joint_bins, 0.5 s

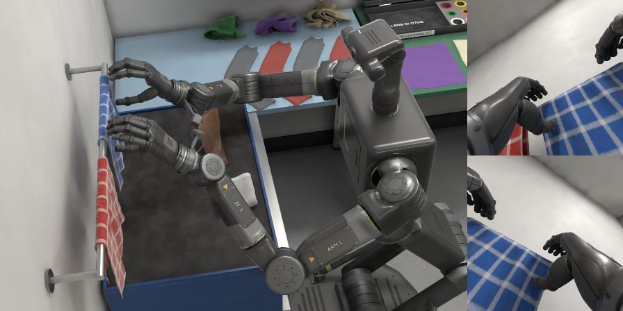R joints 73 25 -49 94 -39 -39 82, 659 -94 1346, 99 16 0, 0 0 100, 66, tips 15 6 124, 21 87 125, 4 87 125, -13 88 122, -27 89 109. L joints 67 16 -37 93 -37 -35 67, 659 78 1348, 99 -15 0, 0 0 -100, 60, tips 15 -10 124, 21 -84 125, 4 -84 125, -13 -85 122, -28 -86 110. Torso joints 295. Base. Camera 464 1098 2286, -4 -70 -72, -99 13 -6

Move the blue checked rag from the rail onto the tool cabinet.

129 126 128 123 126 131 130 176 128 128 128 128 128 128 128 128 128 128 128 128 128 128 128 132 130 124 124 128 129 132 158 128 128 128 128 128 128 128 128 128 128 128 128 128 128 128 128 128 128 128
